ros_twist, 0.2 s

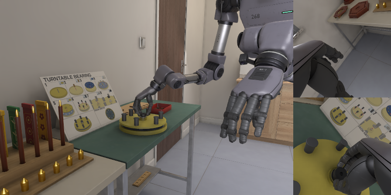R 422 -411 74, 0 1 -100, 76 -66 0, 25, tips 15 28 124, 22 67 125, 5 69 125, -12 63 121, -31 63 109. L 603 194 204, 0 0 -100, -100 0 0, 96, tips 15 12 123, 26 -105 124, 5 -106 125, -16 -106 122, -40 -102 103. Base. Camera 1047 420 360, -60 -78 -19, -79 61 1

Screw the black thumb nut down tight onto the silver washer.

right_twist: {linear: {x: 0.005, y: 0.000, z: 0.000}, angular: {x: 0.01, y: 0.02, z: -2.07}}
right_gripper: {position: 0.010}
right_thumb: {thumb_x: 0.000, thumb_y: 0.000, thumb_z: 0.000}
right_index: {index_x: 0.000, index_y: 0.000, index_z: 0.000}
right_middle: {middle_x: 0.000, middle_y: 0.000, middle_z: 0.000}
right_ring: {ring_x: 0.000, ring_y: 0.000, ring_z: 0.000}
right_little: {little_x: 0.000, little_y: 0.000, little_z: 0.000}
left_twist: {linear: {x: 0.000, y: 0.000, z: 0.000}, angular: {x: 0.00, y: 0.00, z: 0.00}}
left_gripper: {position: 0.096}
left_thumb: {thumb_x: 0.000, thumb_y: 0.000, thumb_z: 0.000}
left_index: {index_x: 0.000, index_y: 0.000, index_z: 0.000}
left_middle: {middle_x: 0.000, middle_y: 0.000, middle_z: 0.000}
left_ring: {ring_x: 0.000, ring_y: 0.000, ring_z: 0.000}
left_little: {little_x: 0.000, little_y: 0.000, little_z: 0.000}
cmd_vel: {linear: {x: 0.000, y: 0.000}, angular: {z: 0.00}}
